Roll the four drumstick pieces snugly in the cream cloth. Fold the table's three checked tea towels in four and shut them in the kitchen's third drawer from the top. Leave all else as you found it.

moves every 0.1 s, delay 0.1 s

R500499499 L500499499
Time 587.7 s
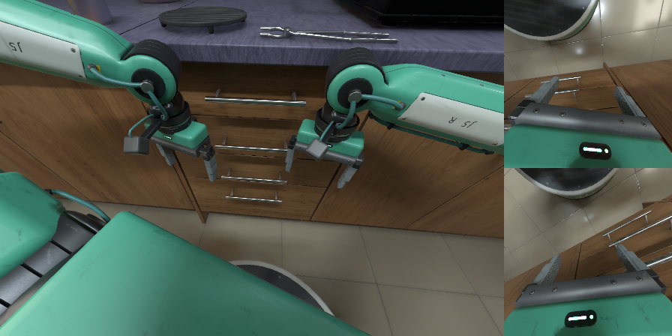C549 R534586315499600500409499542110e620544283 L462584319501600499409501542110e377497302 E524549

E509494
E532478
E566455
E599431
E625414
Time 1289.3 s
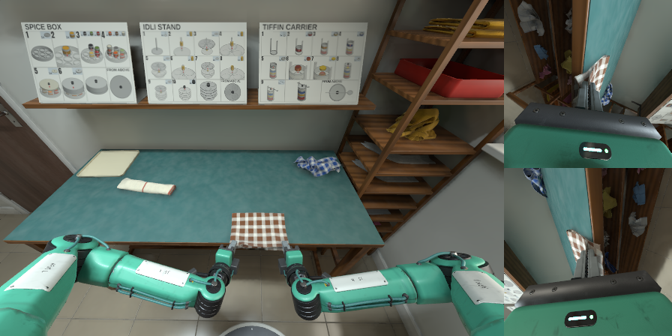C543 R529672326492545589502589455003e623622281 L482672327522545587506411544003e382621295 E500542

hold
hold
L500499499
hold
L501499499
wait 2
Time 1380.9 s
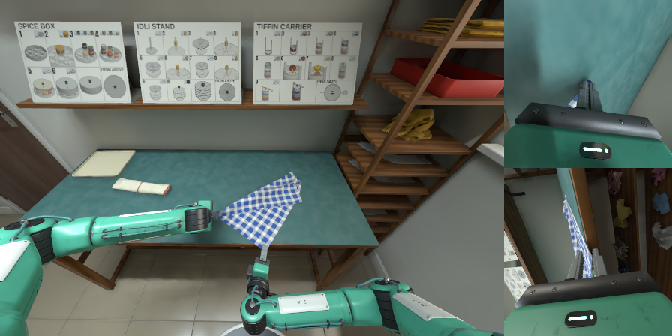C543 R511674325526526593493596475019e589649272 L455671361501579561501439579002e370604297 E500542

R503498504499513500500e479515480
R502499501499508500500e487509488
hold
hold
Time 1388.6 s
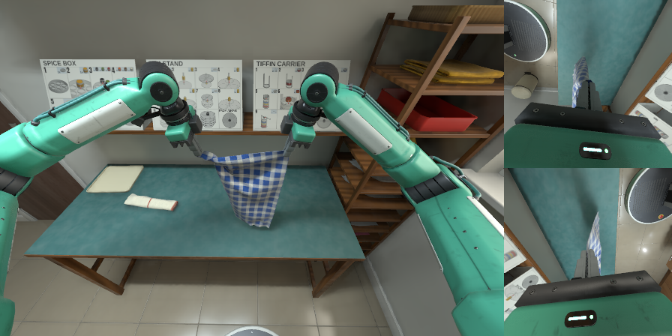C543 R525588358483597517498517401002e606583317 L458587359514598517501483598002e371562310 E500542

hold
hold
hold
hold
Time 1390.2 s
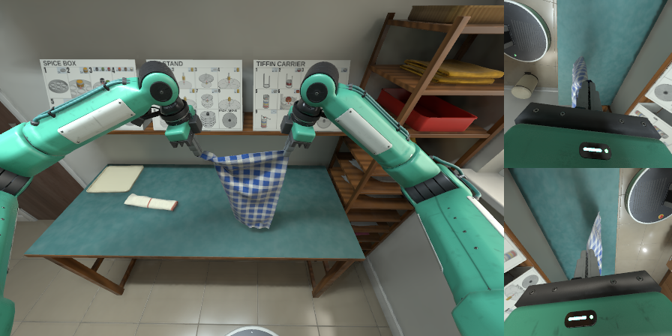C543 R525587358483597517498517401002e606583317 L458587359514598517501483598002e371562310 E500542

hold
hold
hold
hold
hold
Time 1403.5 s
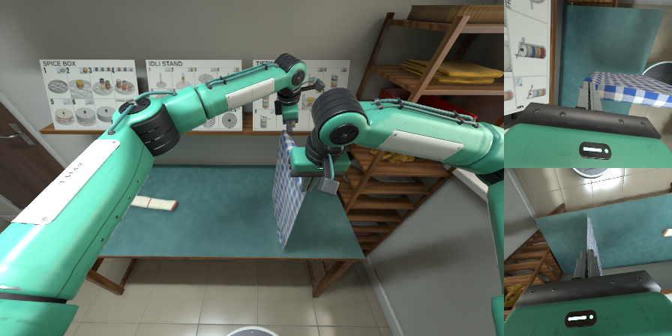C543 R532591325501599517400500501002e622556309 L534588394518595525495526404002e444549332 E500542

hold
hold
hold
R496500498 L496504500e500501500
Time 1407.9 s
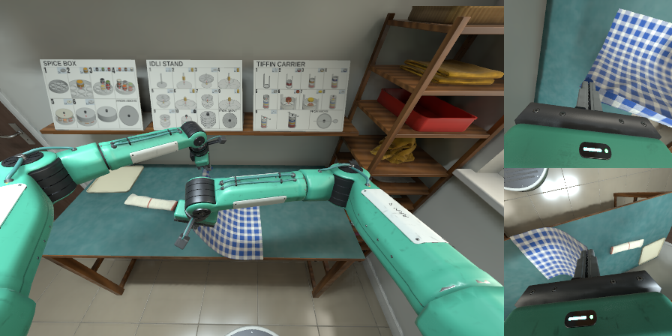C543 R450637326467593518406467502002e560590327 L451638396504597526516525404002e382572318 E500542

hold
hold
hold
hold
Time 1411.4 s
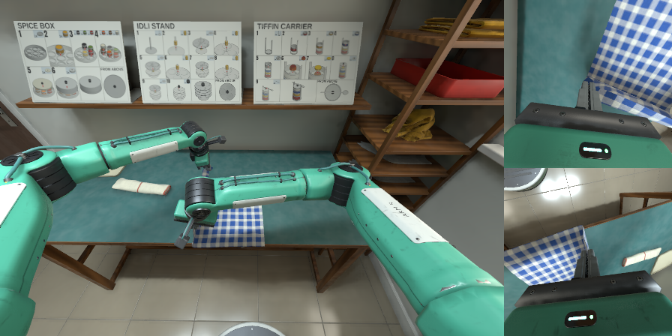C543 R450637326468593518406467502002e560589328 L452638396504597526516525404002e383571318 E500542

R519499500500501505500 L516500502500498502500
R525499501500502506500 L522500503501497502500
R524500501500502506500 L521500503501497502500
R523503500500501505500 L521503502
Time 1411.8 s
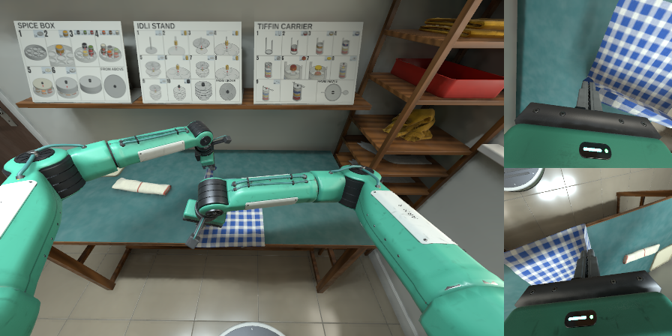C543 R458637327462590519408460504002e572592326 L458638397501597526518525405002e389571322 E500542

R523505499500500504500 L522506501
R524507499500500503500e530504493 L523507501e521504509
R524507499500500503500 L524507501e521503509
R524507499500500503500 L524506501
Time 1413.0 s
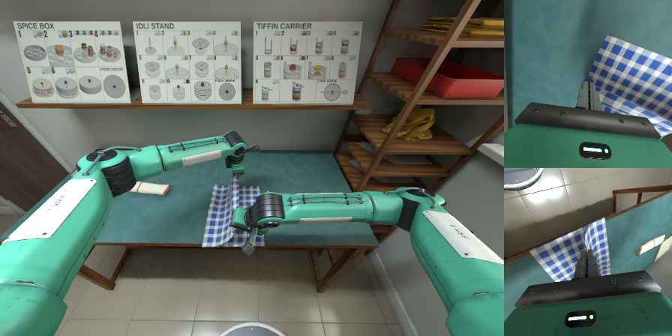C543 R486649327452585520413450504002e606600312 L485652399500597524519524405002e414579329 E500542

R520515499 L520514501
R517515499e516501490 L517514501
R514514498e513501492 L513514501500500500500
R512514498e511502492 L511514500
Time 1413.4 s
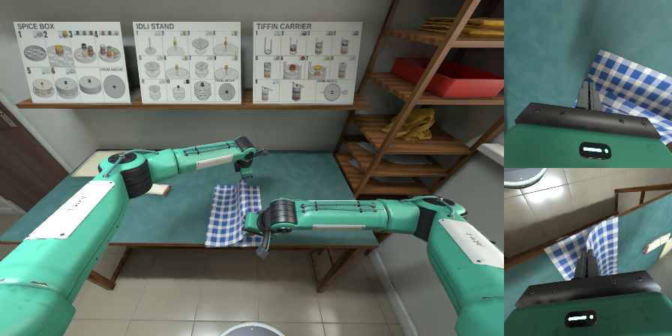C543 R493656328451585520414450504002e613601307 L493658399500597524519523405002e422583330 E500542

R511515498e509503492 L510513500
R511515499e509503492 L510513501500500500500
R510514499e508504492 L510512500
R506509498e505501496 L506507500
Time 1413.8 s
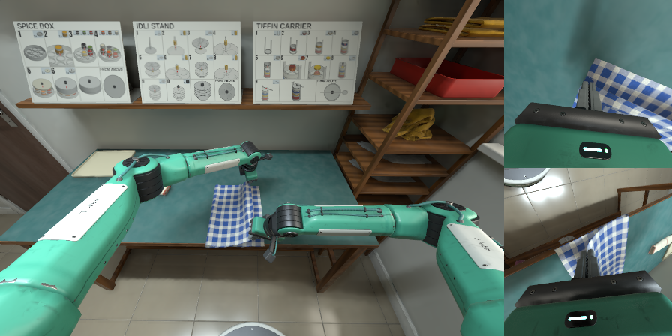C543 R498662328451585520414450504002e617602303 L498664399500597522519522404002e428586330 E500542

L502502500
R500500498
hold
R500500498 L499500500
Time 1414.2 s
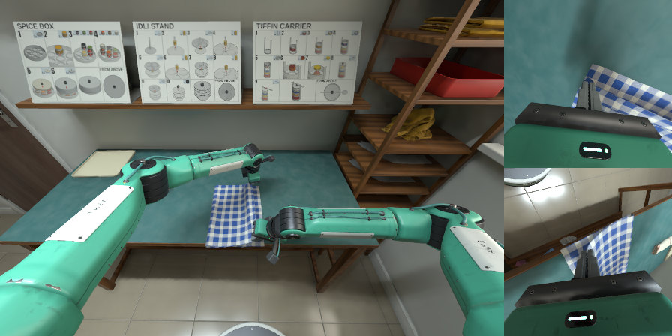C543 R500664328451585520414450504002e617602303 L500665399500597522519522404002e429587330 E500542

R502505498 L502504500500500500500
R506510498 L506508500
R508512498 L509510500500500500500
R508512498499500499500 L509510500500500499500
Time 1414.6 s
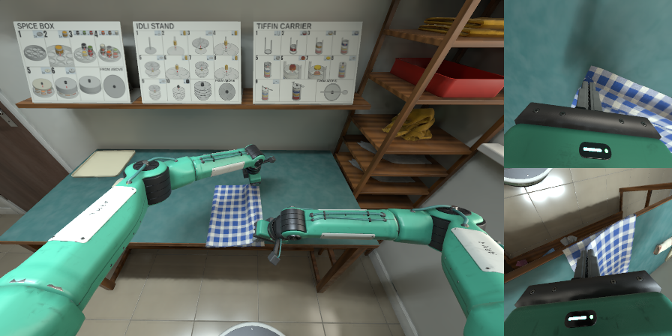C543 R502666328451585520414450504002e619603301 L501668399500598522519521404002e433589330 E500542

R508512498 L508510500
R507512498 L508510500500500500500
R504508498 L505506500
hold
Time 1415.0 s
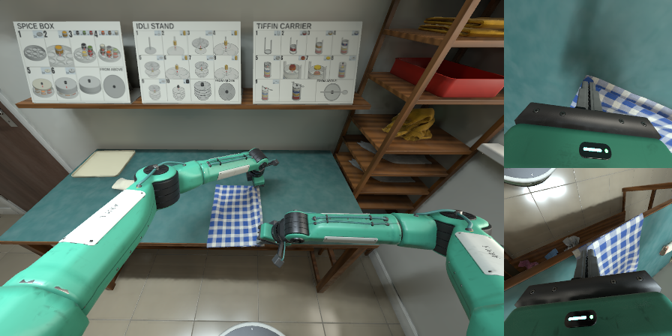C543 R505671328452586520413451504002e620604299 L505672399500598521519520404002e438591329 E500542

hold
hold
R499499499
hold
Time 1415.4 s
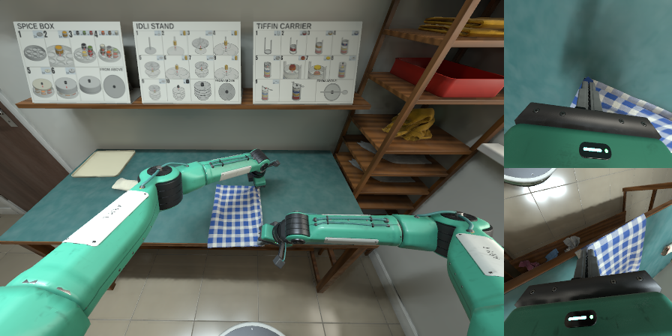C543 R505672328452586520413451504002e620604299 L506673399500598521519520404002e438591329 E500542

R499499498500500499514 L498498500500500500514
hold
L499499500
hold
hold
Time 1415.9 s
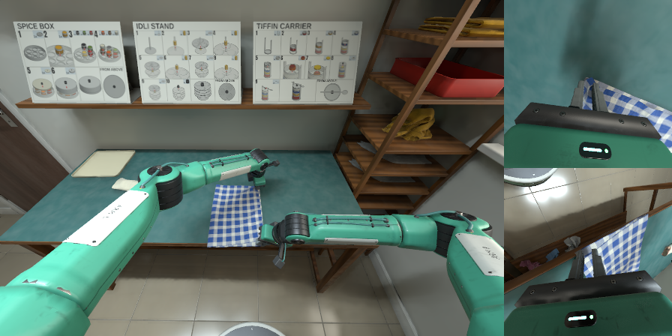C543 R505671327453586520413451504016e620604299 L506673399500598521519520404016e438591329 E500542

hold
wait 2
R499499500 L498498499
R498499500
hold
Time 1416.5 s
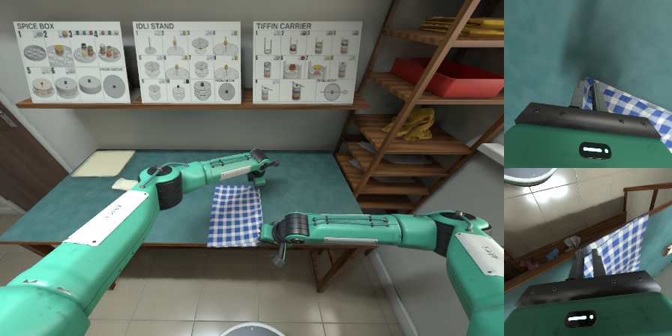C543 R505671328453586520413451504016e620604299 L505672399500598521519520404016e438591329 E500542

hold
hold
R502495498 L499495498500501500500
R504491497500500500503 L499491497500502500503
R506489497 L500488496
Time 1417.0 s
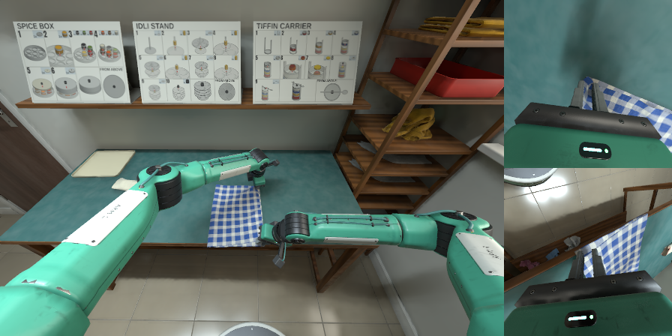C543 R506670327453586520413451504019e621603299 L505671399500598521518520404017e437591329 E500542

R506489497 L500489496500501500503
R506489497 L499489496500502500500
R505490497 L499490497e499493502
hold
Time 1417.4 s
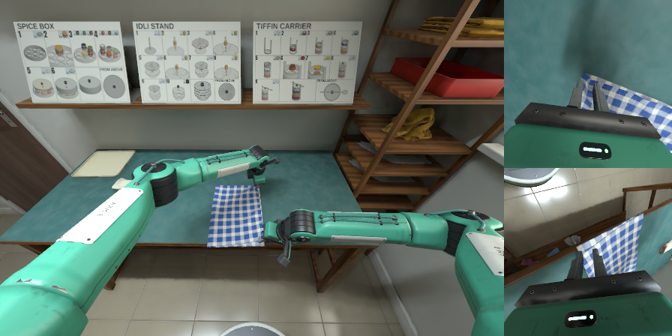C543 R508666326453586520413451504019e624601297 L505667398500598521516520403020e435588330 E500542

R500497499 L500497498
hold
hold
R499498500503494497500e497493507 L498495498501502501503
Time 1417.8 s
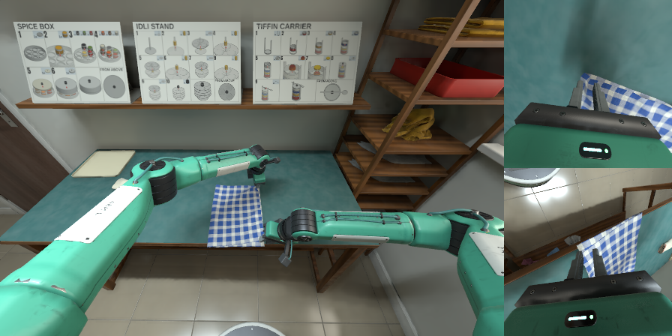C543 R508665326453586520413451504019e624600297 L505666398500598521516520403020e435587330 E500542

R499497501506489495496 L497491497501504501504
R498496502508486493500 L496490497501505501500
R498496502507486493500 L496490497501505501500
R498496502507486493500 L497490497502504501500
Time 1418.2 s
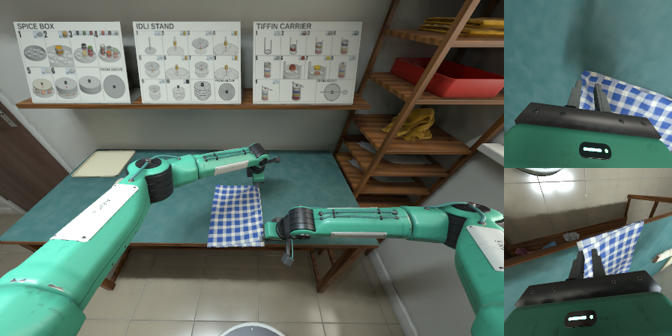C543 R508664327457588520410459484015e622596302 L504663397500598522509522403024e432585330 E500542

R498497502507486493495 L497490496501504501504
R498496502508487493500e491487513 L497490496501505501500
R498496502507487493500e491486513 L497490496501505501500
R498497503506486492500 L495491494502507502500
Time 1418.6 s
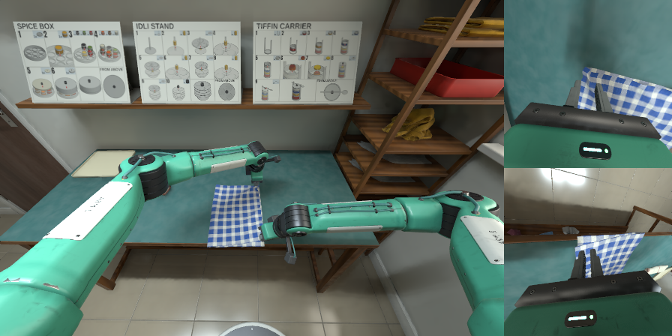C543 R508663329462590521412471462010e618591307 L503659396500597524502524403028e429583331 E500542

R499500503506485491500 L494491493502509503504
R498501502506484491500 L494491493502510503500
R499501502505484490503 L494491492502510503500
R499500502505485490503 L494491492503510503500
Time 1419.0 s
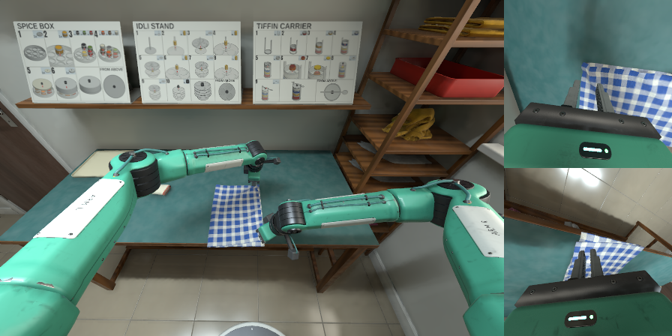C543 R507663330469593520420486441011e614587312 L501656393500596527488527404032e424580331 E500542

R499500503505485491496 L494491492503510503504e490491500
R499501502505485491500 L493491492502510503500
R499501502505485490495 L494491492502510503500
R498501503506485490500 L494492492502510503500
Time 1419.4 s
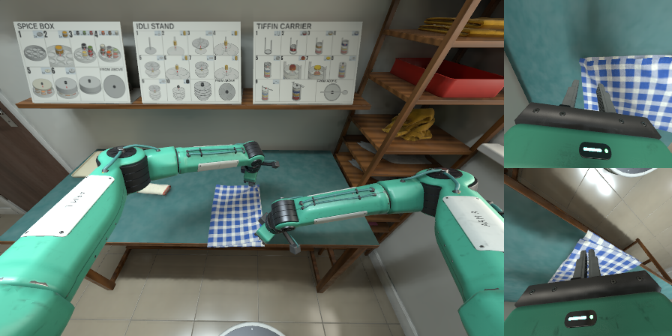C543 R507664331477595521435501424000e608582316 L499652390500595531472530409036e419577331 E500542

R499501503506485491500e484487511 L494491492502510503504
R499500502505484491500 L494491492502510503500
R499500502505485490500 L493491492502510504503
R499503503504486491500 L493492491503510504500
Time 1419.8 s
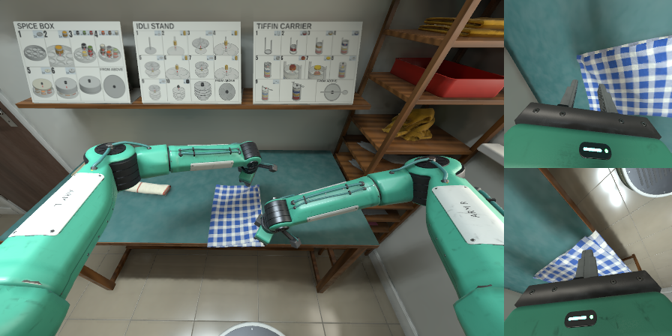C543 R507665333485596525455516412000e602577321 L496649388500594534458531415043e414574330 E500542

R499505503502487492500 L493493491503510504500
R500506503501487491500 L493493490502509503500
R499506502501487491500 L493493490502509504505e490491498
R499506502501487492500 L492493490502509504500e490490498
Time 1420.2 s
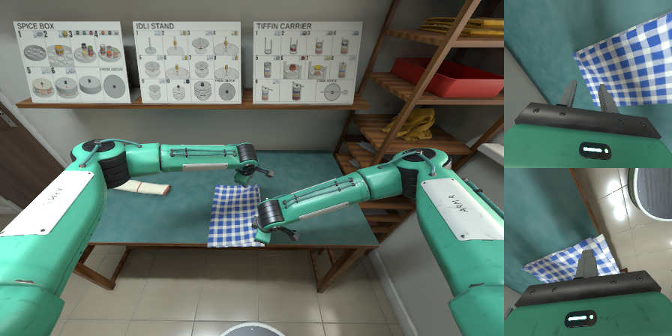C543 R507667334493597524475522406000e595575324 L493646384500593537445531423048e409570330 E500542

R499506503501487492500 L492493490502509504500
R500506503501487491500 L493493490502509504500
R500506502501488492500 L493494490502509504500
R499506501501493495500 L494495492502507503500
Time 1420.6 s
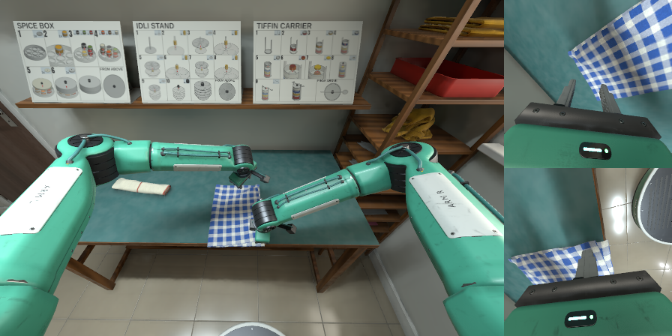C543 R506670336499597525496525403000e589572326 L490644380500592540433530432048e405567329 E500542

R500507500 L496497494502505502503
R500507499e497501501 L497498495502505502500
R500506499e498503500 L498498496502504502500
R500506499e499504500 L497498495501504502500
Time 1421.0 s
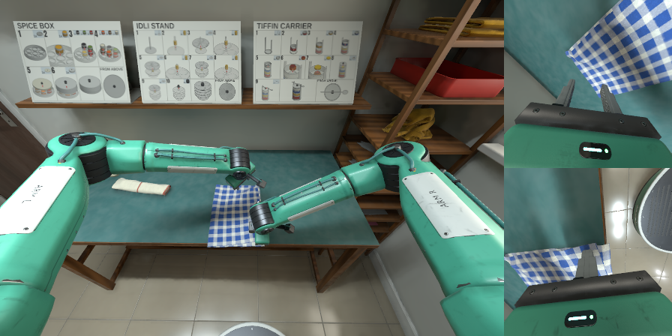C543 R506673336501597525498525403000e587574327 L488643378501590543427530438051e403566328 E500542

R501506499 L497499495501504502500
R500503499
hold
L500499499
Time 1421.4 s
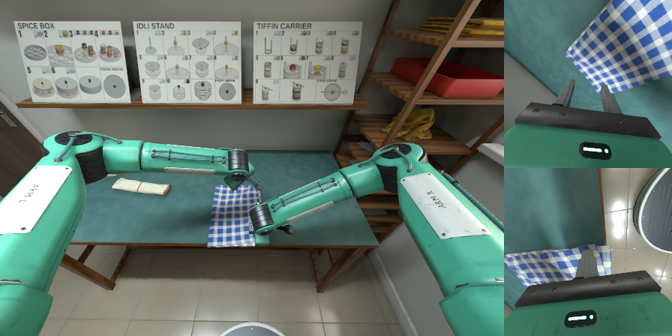C543 R506674336501597526498526403000e587574327 L488643378501590544425529441051e402565328 E500542

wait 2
R500502497
R500502494
R500502491
R500502490
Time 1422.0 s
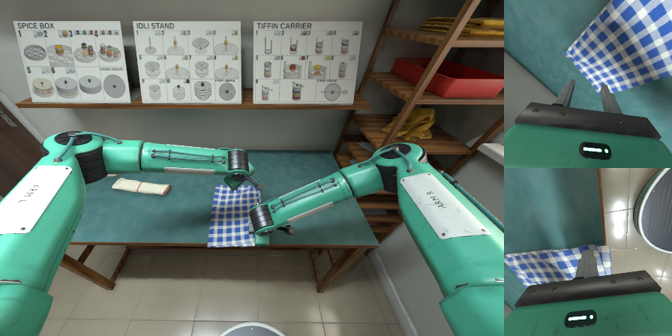C543 R506674335501597526498526403000e587575327 L488643377501590544425529441051e402565328 E500542

R500502490499499500500
R500502490
R501502490
R501502491
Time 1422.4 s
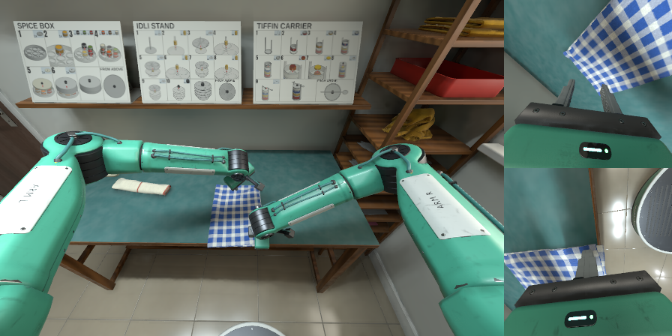C543 R506674332500597526499526403000e587575327 L488643377501590544425529441051e402565328 E500542

R501502493
hold
hold
hold
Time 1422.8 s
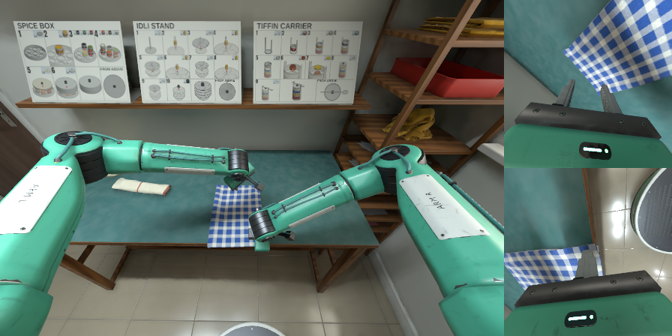C543 R506674331500597526499526403000e587575327 L488643377501590544425529441051e402565328 E500542

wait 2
R500502496
R500500494500500500510 L500499499501501501500
R501496492502500500507 L498498496501504502500
R501491493503500500510 L496497492502508504500
R500487494504500500500 L494496490503509505500
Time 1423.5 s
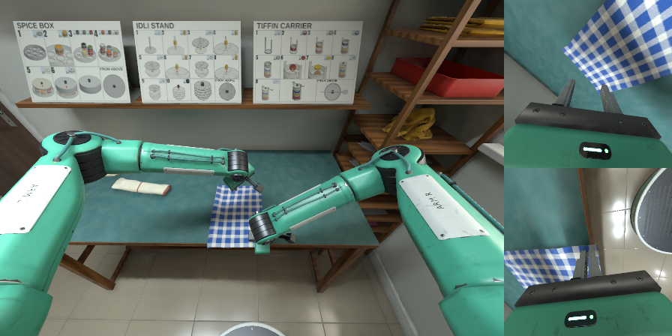C543 R506673328500596528499528404010e587575327 L487642376501589545421528446051e401564327 E500542

R499486494506500500507 L494496489503510505500e494491498
R500490492509499500500 L493497489503511506500
R501494491513499500506 L492497488503513507500
R501495490515499500500e489506502 L492497487504514508500
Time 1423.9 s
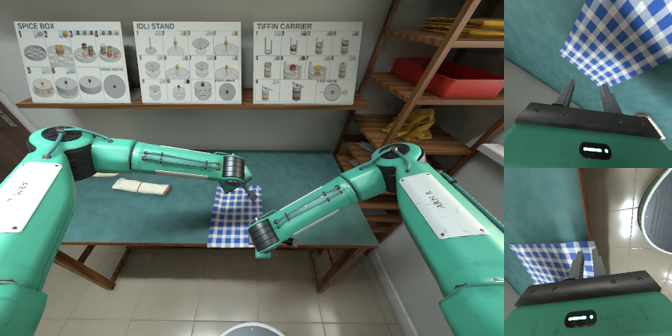C543 R506669326500592540500540408023e586575327 L484642372501587549411523461051e398561326 E500542

R500495490516498500506 L492496487504514509500
R500495489516498500500 L492496487504514509500
R501496489515498500506 L493496488505515508500e495491497
R500495490515498500500 L493497487505515508500e495489497
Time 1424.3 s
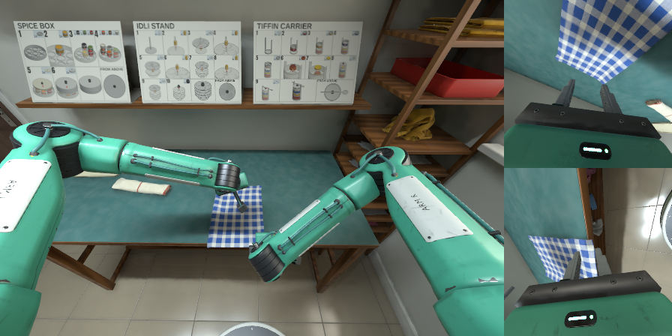C543 R506667322499580559502559420035e580579328 L480640367502584555402513483051e395557325 E500542

R500496490516498500505 L492497487504514508500
R500500490517497501500 L493497488504512508500
R501504491518497501505 L494498489504510507500
R501506492518496501500e485528494 L495498489504509507500
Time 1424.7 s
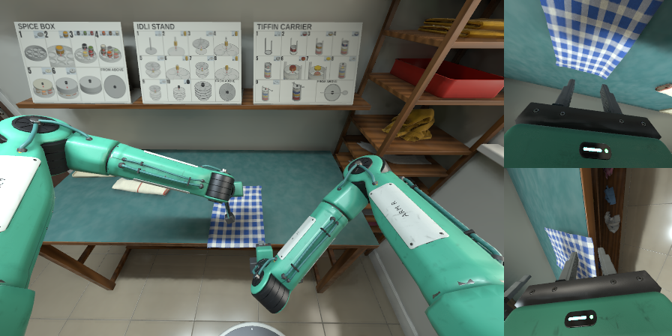C543 R506667318495564577504577437045e572587328 L477639362503580559400503502051e392554324 E500542

R500507492518496502505e491533491 L494498490504510507500
R500507492518496502500e496536488 L495498489504510507500
R500506491517496501500e499534487 L495498490504509506500
R501504494511498501500 L497499493503505504500
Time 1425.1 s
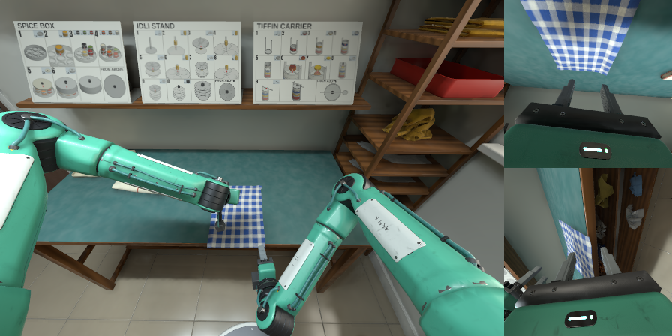C543 R506670315489540591505592460050e569601323 L474639358505577564402492517051e391551323 E500542

L499499497501502501500
R500499500501500500500
hold
hold
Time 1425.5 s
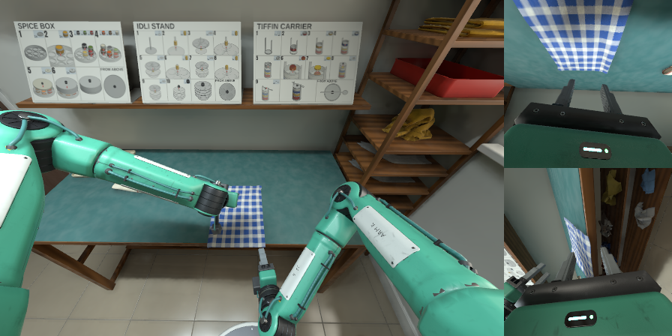C543 R506670315489538592505592462050e569603322 L474639358505577564402492518051e390551322 E500542

hold
R501500499 L502499499
R502500499
L502500499
R501499499
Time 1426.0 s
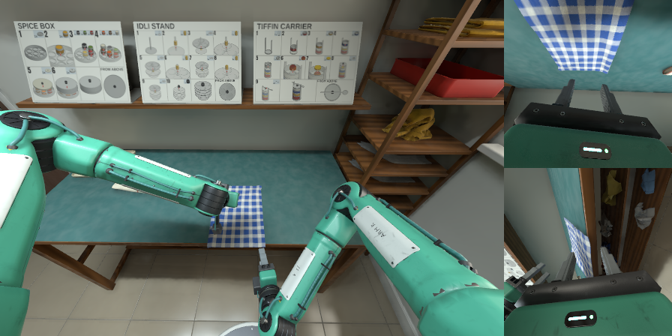C543 R507670315489538592505592462050e569603322 L475639358505577564402492517051e391551323 E500542

hold
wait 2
L501501498501502501500
L502503497501504502500e498507500
L502506495502507503500e496514499
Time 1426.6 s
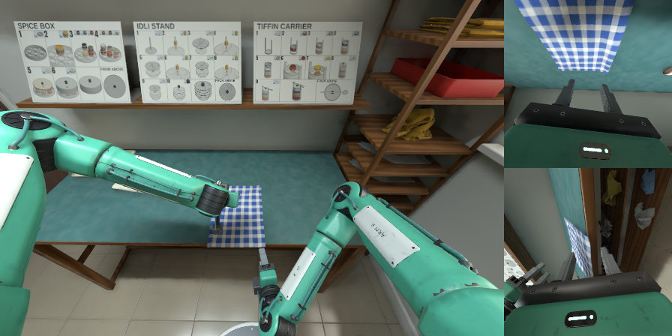C543 R507670315489538592505592462050e569603322 L475639358505576565402491519051e391552323 E500542

L503509494503510504500e491522497
L503512492505513506500e489529496
Re501498500 L503514490506515507500e488534494
L503514488508516508500e487535492
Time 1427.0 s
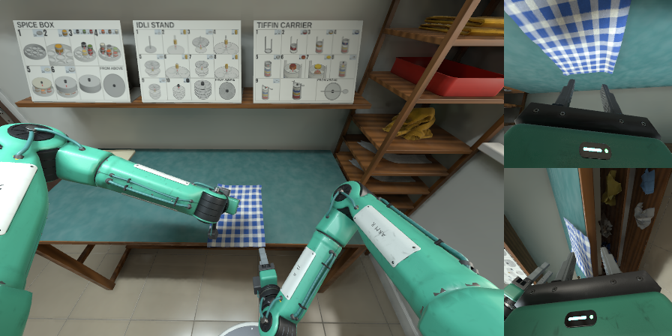C543 R507670315489538592505592462050e569603322 L476643355511573567408483534051e387563321 E500542

L502516486509517509500e484540488
L502515485510518511500e482544484
L499514484512518512500e482544480
L497512482513518513500e482543476
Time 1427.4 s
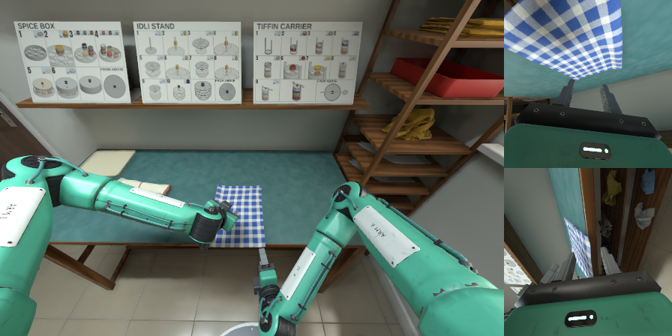C543 R507670315489538592505592462050e569603322 L477650350519566572422465552051e380581315 E500542

L495510481515517514500e480542472
L493508479516516516500e482540470
L491506479516514517500e483537468
L489503479516512517500e483534465
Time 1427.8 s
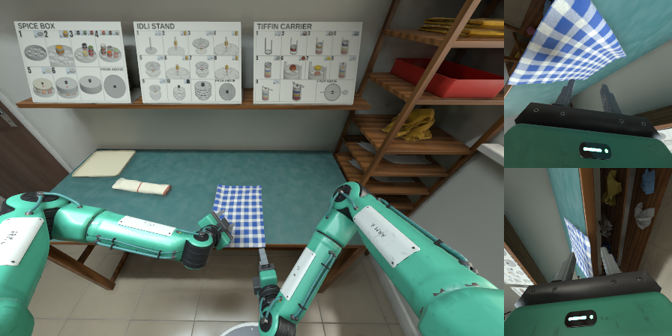C543 R507670315489538592505592462050e569603322 L474655342525555580447439558051e372598303 E500542

L488502478516510518500e483530465
L487499478516509518500e485525465
L487497479515508518500e486521466
L486496480514506517500e487517468
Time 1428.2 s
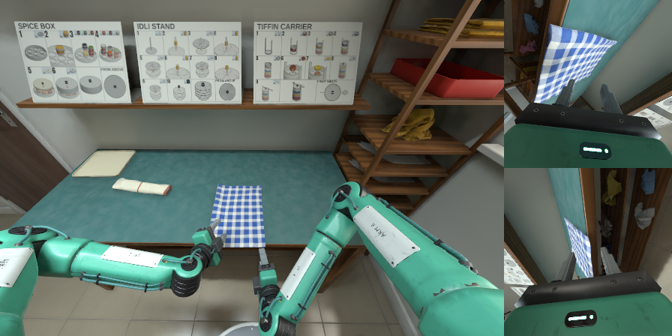C543 R507670315489538592505592462050e569603322 L469655333525542587474416548051e365609288 E500542

L487496481512505516500e489513471
L489495483511504514500e491510474
L491495485509502512500e493508479
L493495488507502510500e495505484
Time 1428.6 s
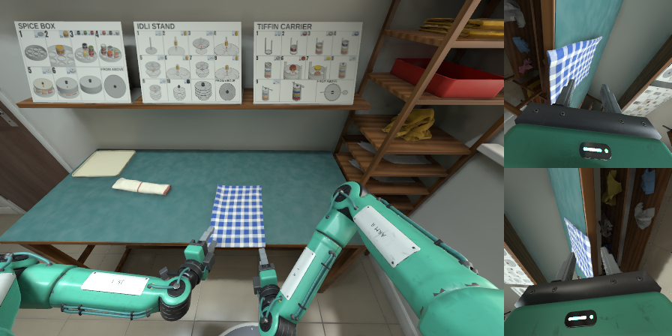C543 R507670315489538592505592462050e570603323 L463653326523532592496406533051e361613277 E500542

L495497492505501507500e496504488
L497498495503501504500
hold
L501498499501500501500
